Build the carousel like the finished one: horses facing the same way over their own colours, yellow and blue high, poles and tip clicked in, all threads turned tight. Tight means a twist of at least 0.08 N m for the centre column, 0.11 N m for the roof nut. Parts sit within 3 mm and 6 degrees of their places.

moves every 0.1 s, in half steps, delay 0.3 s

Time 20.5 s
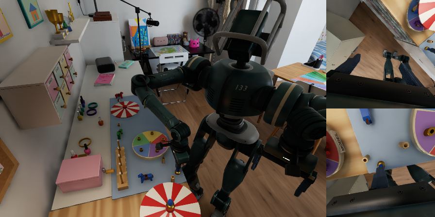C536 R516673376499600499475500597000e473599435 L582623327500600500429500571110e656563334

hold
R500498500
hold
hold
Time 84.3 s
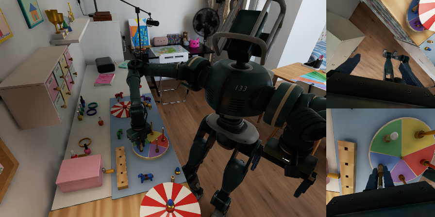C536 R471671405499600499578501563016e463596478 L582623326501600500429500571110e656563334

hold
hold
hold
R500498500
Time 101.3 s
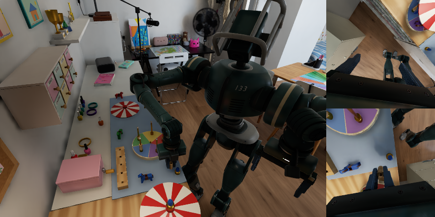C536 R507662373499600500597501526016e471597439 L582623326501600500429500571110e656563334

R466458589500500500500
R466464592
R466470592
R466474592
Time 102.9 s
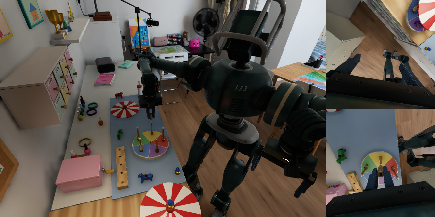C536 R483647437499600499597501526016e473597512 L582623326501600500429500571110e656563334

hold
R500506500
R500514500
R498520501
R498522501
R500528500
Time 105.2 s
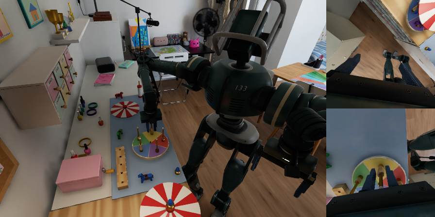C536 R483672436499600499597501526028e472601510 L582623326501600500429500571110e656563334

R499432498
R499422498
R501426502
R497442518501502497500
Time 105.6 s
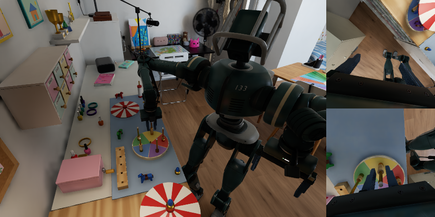C536 R483667436499600499597501526028e473600511 L582623326501600500429500571110e656563334

R491466543501506497500
R486484568500512500500
R480496588500522500500
R474502591500532500500
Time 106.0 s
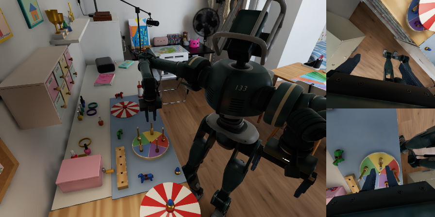C536 R483652438499600499597501525028e474598514 L582623326501600500429500571110e656563334

R475506584503536501500
R475506577503536501500e568524552
R475508577502538499500e568528545
R475508577502538499500
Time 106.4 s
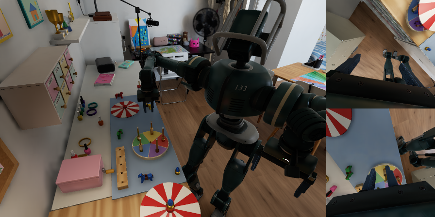C536 R479650453500600498599501513028e488602530 L582623326501600500429500571110e656563334

R478510578503536501500
R479510577501536502500
R484510576500536500500
R488510578500536500500
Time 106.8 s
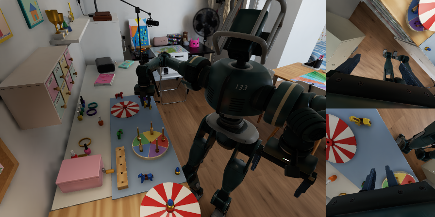C536 R473651470500600499599500485028e503607541 L582623326501600500429500571110e656562334

R492512578503538501500e557512516
R497514578503538501500e559512515
R499514578500536500500e559514511
R502512579500536500500
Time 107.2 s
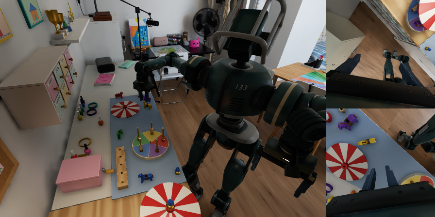C536 R469654489500600499590500456028e517609547 L582623327501600500429500571110e656562334

R505514580502536499500e556486510
R506516578503538501500e549474507
R508516577503538501500e548484505
R506518581500536500500e540502501
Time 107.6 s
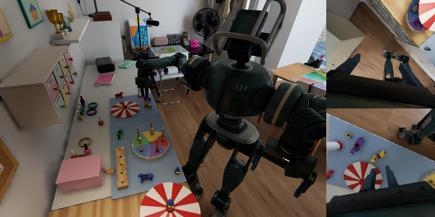C536 R468657506500600499574500432028e530611549 L582623326501600500429500571110e656562334

R505522587500534500500e535504499
R503528588500530500500e529508498
R500530583502522499500
R497538563502512499500
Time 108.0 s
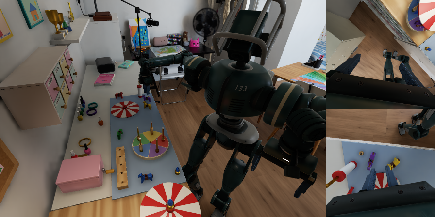C536 R469660524500600500552500414028e540609550 L582623326501600500429500571110e656563334

R499548536501506502500
R500546514501502502500
R499538503e499516498
R499524498
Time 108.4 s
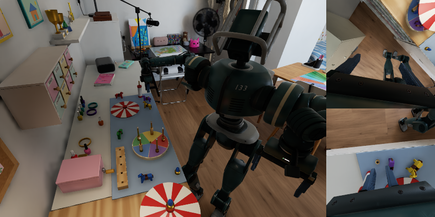C536 R469667541501600500536500407028e544610550 L582623327501600500429500571110e656562334

R499510498
hold
hold
hold
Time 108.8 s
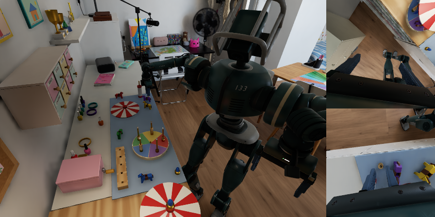C536 R469676543500600500536500407028e544612550 L582623326501600500429500571110e656563334

hold
R502504499
R502512499
R501522502
R501526502e496496500
R500522500e492484503
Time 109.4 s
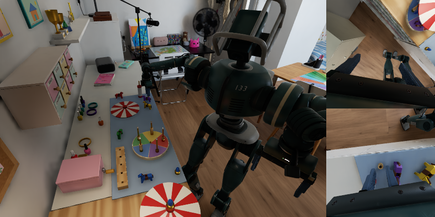C536 R469676542500600500536500407028e544613550 L582623326501600500429500571110e656563334

R500514500e492484503
R500506500
R500502500
hold
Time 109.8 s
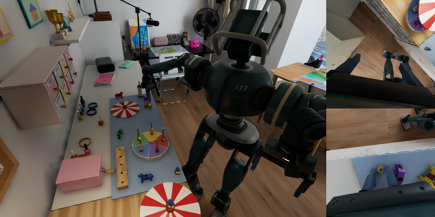C536 R469681542500600500536500407028e543611550 L582623327501600500429500571110e656562334

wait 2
R500506500e498494501
R500510500498498501472e494488501
R500508500e494486501
Re494484501
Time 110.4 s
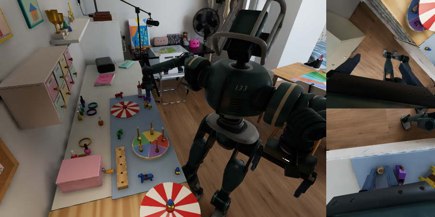C536 R469682542500600500536500407028e543611550 L582623326501600500429500571110e656563334

hold
hold
hold
R500486500
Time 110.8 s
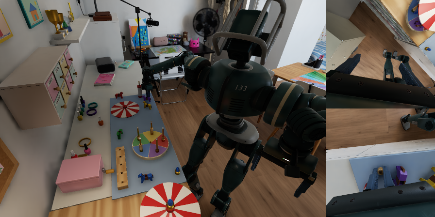C536 R469683542500600500536500407015e542608550 L582623326501600500429500571110e656562334

R500470500
R500448500
R501434497e510480501
R502438485e507484500
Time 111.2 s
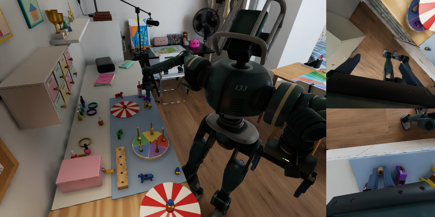C536 R469683542500600500536500407015e542607550 L582623326501600500429500571110e656563334

R503448467e500486500
R505456440e496486500
R505462414e487490501
R501466400e472494501
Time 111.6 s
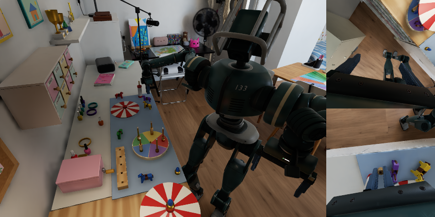C536 R470670541499600500536500407015e544603551 L582623326501600500429500571110e656562334

R495470394e459500502
R492474392
R492478392
R492480392
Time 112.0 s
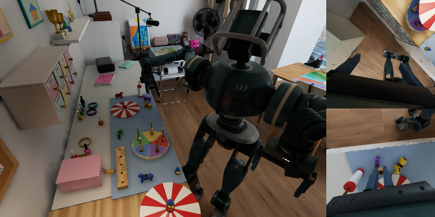C536 R471661524500600500536500407015e541600551 L582623326501600500429500571110e656562334

R492480392e415504485
R494482393e408508477
R499482392
R505482391
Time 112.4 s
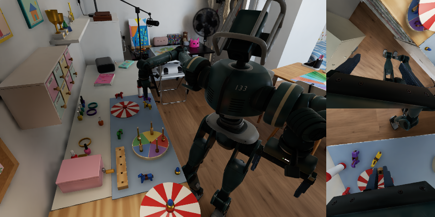C536 R469656504500600500536500407015e527599550 L582623326501600500429500571110e656563334

R510484392
R518486392
R523486394
R529486395
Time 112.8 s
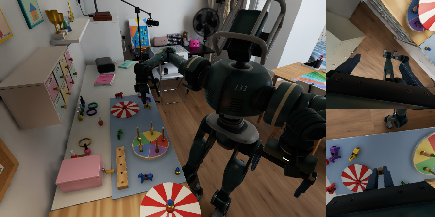C536 R469652477500600500537500407015e506600543 L582623326501600500429500571110e656562334

R534488396498502501500
R538490398
R540490397e428494396 Le500500500
R540492397
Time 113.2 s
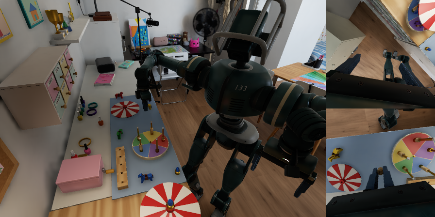C536 R474649457500600500537500407015e486600528 L582623327501600500429500571110e656562334

R540492397
R537496397
R533500397
R524506410
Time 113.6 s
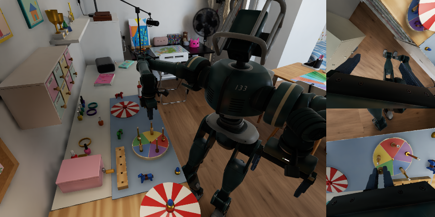C536 R483646431499600499536499407015e470599506 L582623327501600500429500571110e656562334

R516514427
R509520457
R502524485
R500516500
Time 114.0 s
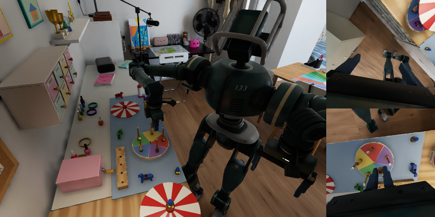C536 R490646412500600499536499407015e463599480 L582623326501600500429500571110e656562334

hold
R500500500
hold
hold
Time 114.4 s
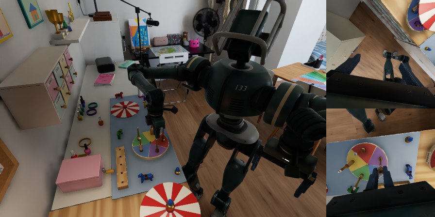C536 R492650404500600499536499407015e463601474 L582623327501600500429500571110e656562334

hold
R500506500501500502500
R500514500
R500520500e498498501
R500522500e499500503
R500528500
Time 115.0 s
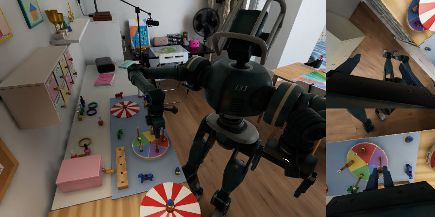C536 R492650404500600499536499407015e463601474 L582623326501600500429500571110e656562334

R500538500
R499550498
R500560500
R500560500
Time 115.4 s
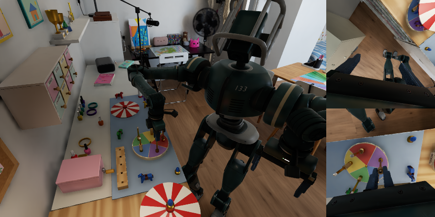C536 R492655404499600499536500407015e463602474 L582623326501600500429500571110e656563334

R500552500
R500538500
R500522500
R500510500
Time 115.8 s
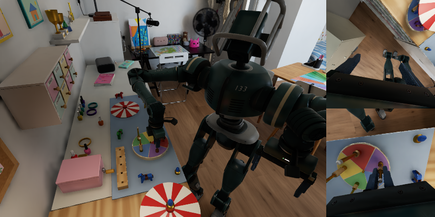C536 R491668404499600499536500407015e463608474 L582623326501600500429500571110e656563334

hold
hold
R500502500500500500513
hold
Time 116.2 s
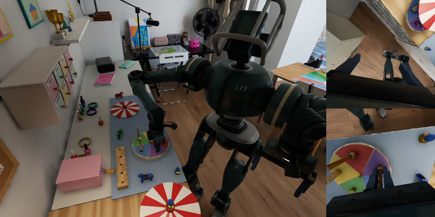C536 R491673404499600499536499407015e463610474 L582623326501600500429500571110e656563334

hold
hold
R500494500
R500482500
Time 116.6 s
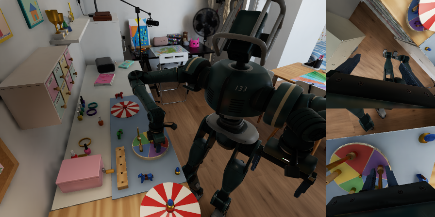C536 R491674404499600499536499407028e463610474 L582623326501600500429500571110e656563334

R500460500
R500434500
R499418498500500500507
R499416498
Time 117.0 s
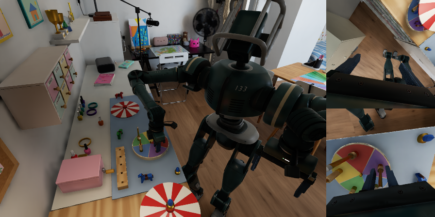C536 R491671404499600499536499407028e463610474 L582623326501600500429500571110e656563334

R492428505500498500500
R478448514502496499500e501472521
R461468524502488499500e502482537
R446482534500478500500e504494552
